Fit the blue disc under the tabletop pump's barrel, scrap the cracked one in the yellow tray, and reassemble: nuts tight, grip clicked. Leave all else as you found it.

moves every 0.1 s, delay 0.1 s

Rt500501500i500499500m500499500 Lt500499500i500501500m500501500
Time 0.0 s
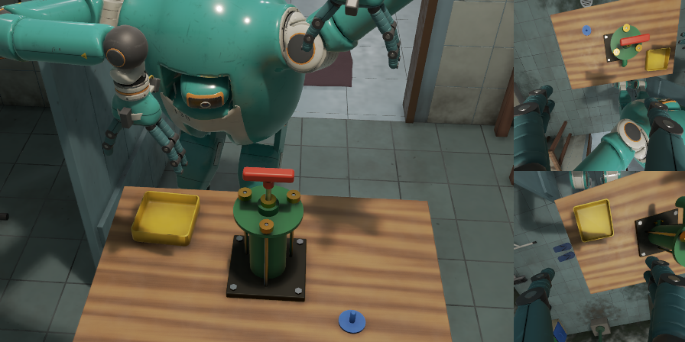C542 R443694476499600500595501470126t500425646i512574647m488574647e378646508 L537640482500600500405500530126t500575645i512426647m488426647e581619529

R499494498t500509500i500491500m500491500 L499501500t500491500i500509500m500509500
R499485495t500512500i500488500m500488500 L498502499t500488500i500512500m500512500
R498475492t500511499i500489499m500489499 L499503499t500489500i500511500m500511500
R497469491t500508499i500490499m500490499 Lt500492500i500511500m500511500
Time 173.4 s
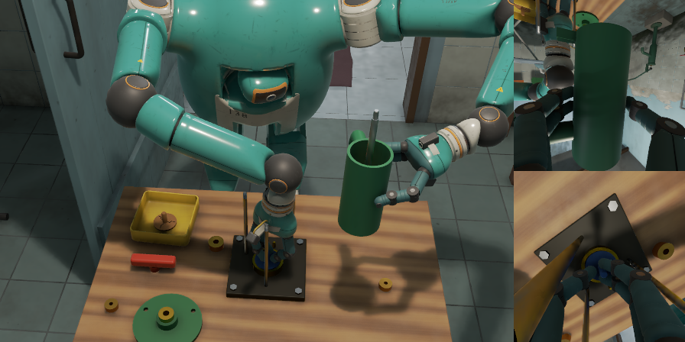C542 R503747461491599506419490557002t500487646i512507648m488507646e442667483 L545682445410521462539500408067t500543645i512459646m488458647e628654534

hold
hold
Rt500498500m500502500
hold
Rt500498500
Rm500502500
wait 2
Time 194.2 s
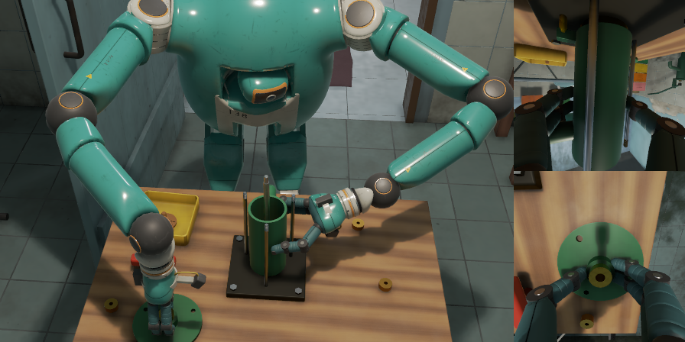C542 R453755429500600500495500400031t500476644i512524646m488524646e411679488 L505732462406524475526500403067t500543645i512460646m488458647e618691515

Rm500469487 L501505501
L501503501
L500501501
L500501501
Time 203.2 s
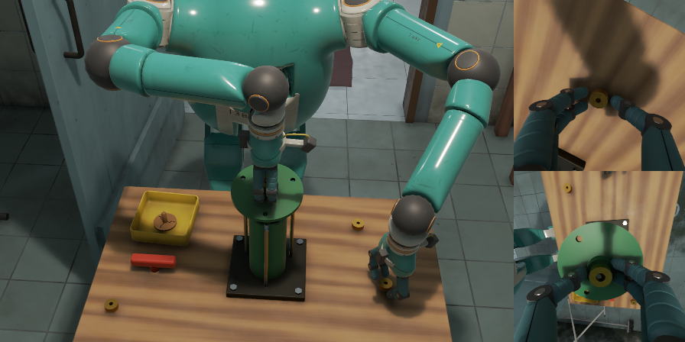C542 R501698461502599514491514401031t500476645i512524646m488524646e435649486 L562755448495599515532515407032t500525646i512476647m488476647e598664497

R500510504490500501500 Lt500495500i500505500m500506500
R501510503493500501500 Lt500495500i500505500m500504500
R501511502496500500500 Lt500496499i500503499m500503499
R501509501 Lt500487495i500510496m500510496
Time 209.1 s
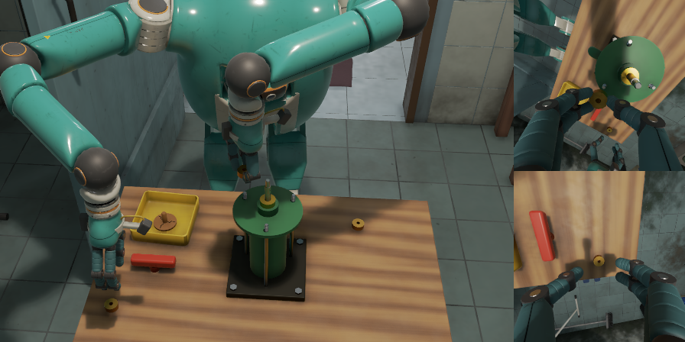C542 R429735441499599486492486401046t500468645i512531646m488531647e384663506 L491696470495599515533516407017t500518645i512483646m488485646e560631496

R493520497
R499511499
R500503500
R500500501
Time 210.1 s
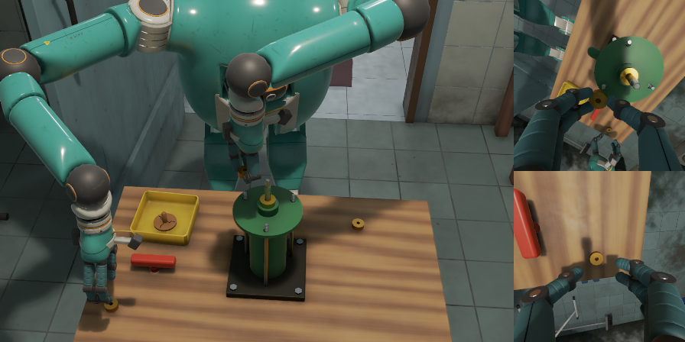C542 R424743439499599485492485402046t500468645i512531646m488531647e383667506 L492696470495599515533516407017t500518645i512483646m488485646e560631496

R501524500t500505500i500495500m500495500 L499519499
R501522500t500504499m500497499 L500519499
R501519500t500516495i500488497m500488497 L500516501
R500514499t500505499i500496499m500496499 L500511501
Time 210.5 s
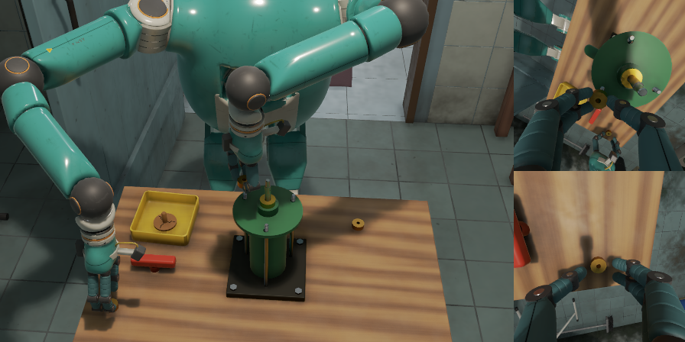C542 R424752439499599485492485401035t500474645i512526646m488526646e384671505 L491703469495599515533516407017t500518645i512483646m488485646e560634494

R500508500t500512497i500490498m500490498 L500508500t500488495i500510496m500507497
Rt500492503i500505502m500504502 L500507500
Rm500505502 L500504500
R500500500t500490503m500506502 Lt500486494i500513496m500510497
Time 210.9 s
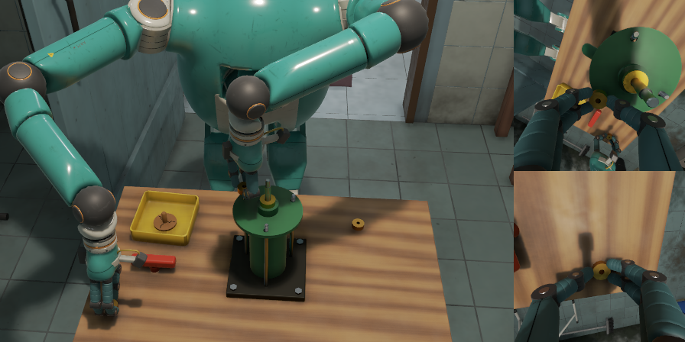C542 R424756439499599485492485401018t500483643i512518645m488519645e384673504 L491706469495599515533516407017t500518645i512483646m488485646e560636493

Rt500496501m500503501 Lt500482492i500516494m500513495
Rt500499500m500501500 Lt500480490i500518493m500515494
Rt500506500i500495500m500495500 L501502500t500480491
Rm500494500 L502502499
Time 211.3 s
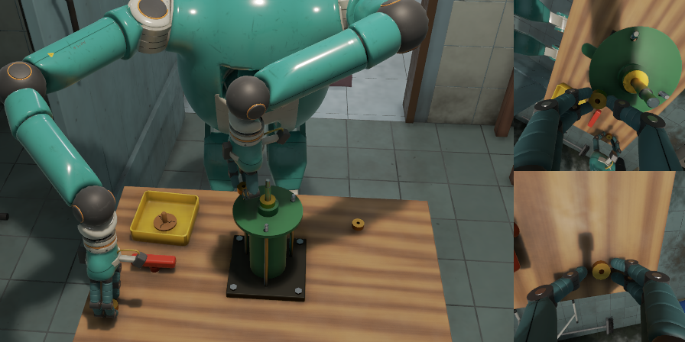C542 R424756439499599485492485401034t500474646i512524647m488525647e384673505 L491707469495599515533516407016t500516644i512482646m488485646e560636493

Rt500506500i500494500m500494500 Lt500480491i500519493m500516494
Rt500502499i500499499m500498499 L502502500500500500500
Rt500510496i500492497m500492497 L502502501
Rt500503500i500497500m500497500 L501502502
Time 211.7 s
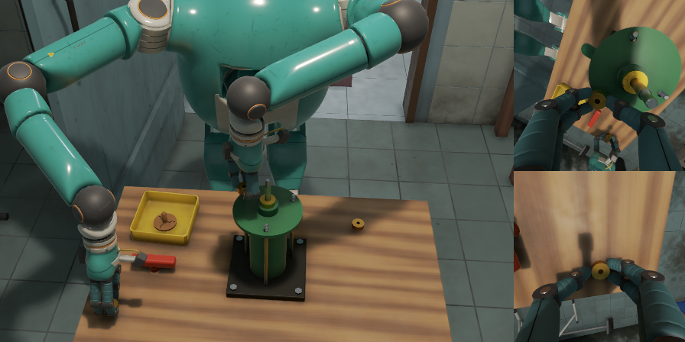C542 R424756439499599485492485402022t500480646i512519647m488519647e384673505 L491707469495599515533516407016t500516644i512483646m488485646e560636493

Rt500510497i500493498m500492498 L500502503
Rt500520491i500485495m500484494 L499502502
Rt500527485i500480491m500479490 L498502501
Rt500522489i500483493m500482492 L498502500t500481491i500517493m500515494
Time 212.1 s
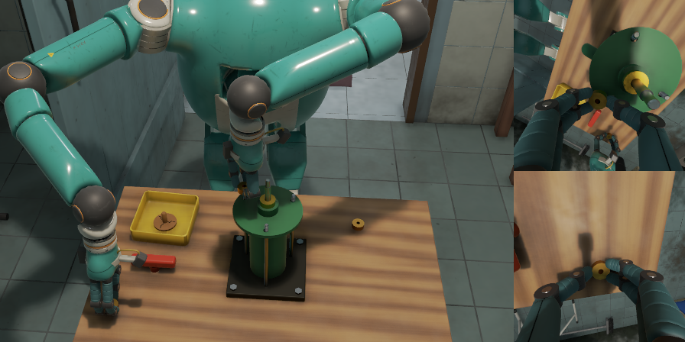C542 R424756439499599485492485401016t500484645i512516646m488517646e384673504 L491707469495599514533515407015t500516644i512483646m488485646e560635494

Rt500520491i500484494m500482493 L498502499
Rt500518492i500486495 L500502498
Rt500517493i500487495
Rt500516493i500488495m500482493 L501502499
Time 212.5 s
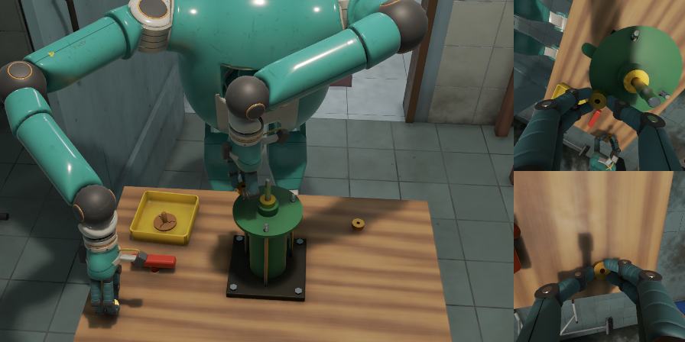C542 R425755439499599485492485402013t500486644i512514645m488517646e384673504 L491707469495599515533515407015t500516644i512483646m488485646e559636493

Rt500515494i500489496m500483494 L501502500
Rt500514494i500490496m500484494
Rt500513495i500491497m500485494
Rt500512495
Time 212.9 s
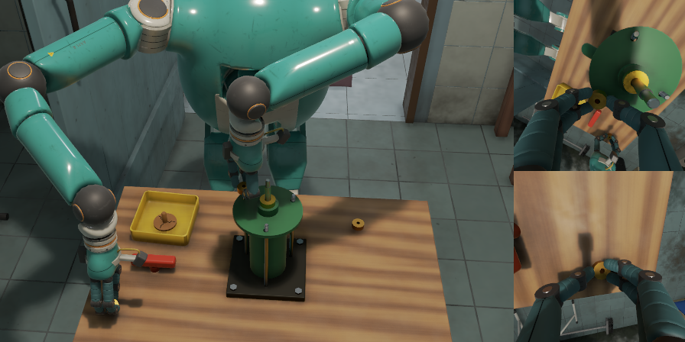C542 R425755439499599484492484402013t500485644i512514645m488517646e384673505 L491707469495599515533516407015t500516644i512483646m488485646e560636493

Rt500511496i500492498m500486495
Rt500508497i500494498m500490496
Rt500503499i500498499m500496499 L502502499
Rt500499500i500501500m500501500 L503502498
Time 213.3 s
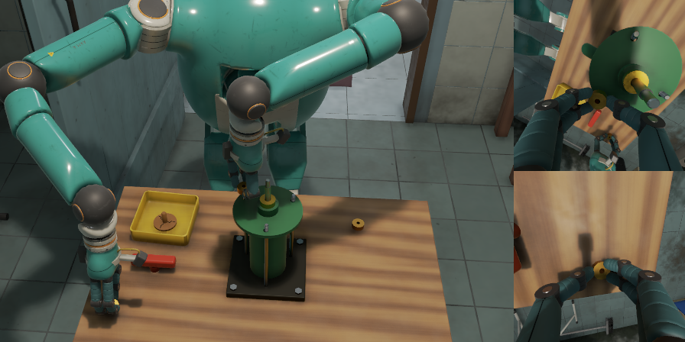C542 R425755439499599484492484402014t500485644i512514646m488517646e384673505 L491707469495599515533516407015t500516644i512483646m488485646e560636493

Rt500498500i500503500m500502500 L503502499
Rt500497500i500504500m500503500 L502501502
Rt500496500i500505501m500504500 L500500504
Rt500494500i500508501m500505500 L498500504
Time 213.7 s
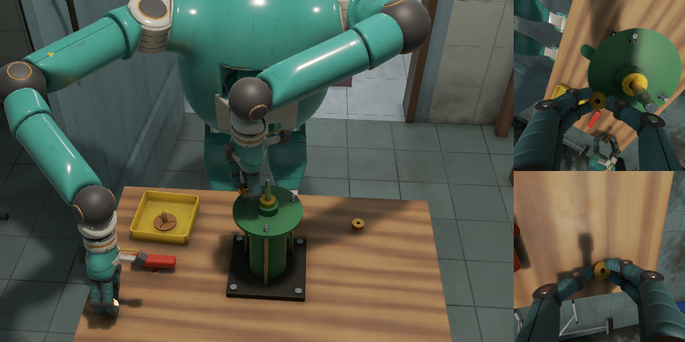C542 R424756439499599485492485402020t500482645i512517645m488520647e384673505 L492707469495599514533515407016t500517644i512483646m488485646e561636493

Rt500495501i500509501 L497499503
Rt500496501i500505501m500502500 L496499502
L496500501
L496500499t500479491i500518493
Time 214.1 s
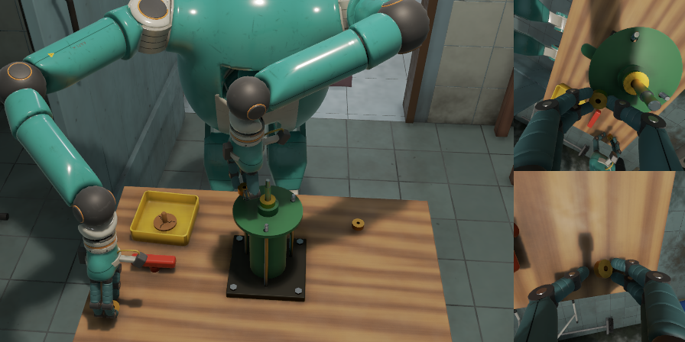C542 R424756439499599485492485401031t500476645i512525646m488524647e384673504 L491707469495599514533515407016t500517644i512483646m488486646e560636493

Rt500499500 L498499498
L500499498
L500500499
L500500501
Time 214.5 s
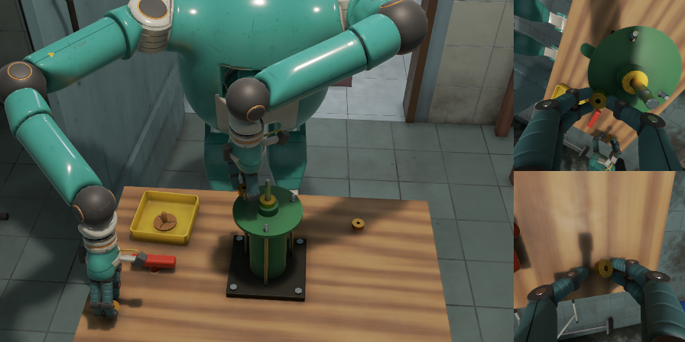C542 R424756439499599485492485402032t500475646i512525647m488524647e384673505 L491707469495599515533516407015t500517644i512483646m488485646e559636493

L500499502t500481492i500517494m500514495
hold
Lt500482492i500515494m500513495
Lt500483492m500512495
L500501500t500484493i500513495m500510496
R499501501 L500503500t500485494
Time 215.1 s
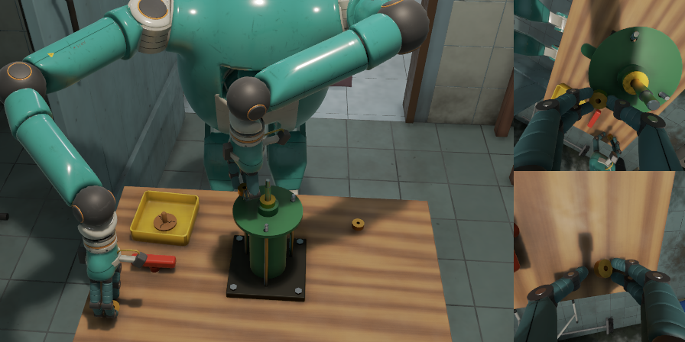C542 R424756439499599485492485401033t500475646i512525647m488524647e384673504 L491707469495599515533515407016t500517645i512484646m488486646e560636493

R498501502 L500506501
R498501503 L500507501
R498501503 L500505500500501500500i500512495m500509497
R498501503 L499503500500504500500
